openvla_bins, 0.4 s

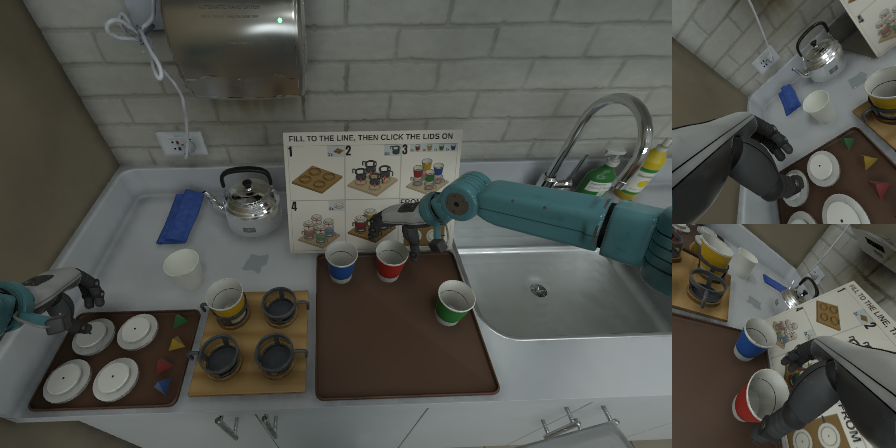R 128 47 728, 0 68 73, -79 -45 42, 88, tips 15 -5 124, 24 98 125, 6 98 126. L -420 153 558, 0 68 73, 21 72 -67, 32, tips 15 -23 124, 23 -70 125, 6 -70 125. Base. Head -12 47. Camera 676, 0 -68 -73

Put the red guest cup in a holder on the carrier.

128 141 142 128 128 128 181 128 135 128 128 121 128 128 122 128 128 128 128 128 128 128 85 128 128 128 128 128 128 128 128 128 128 128 128 128 128
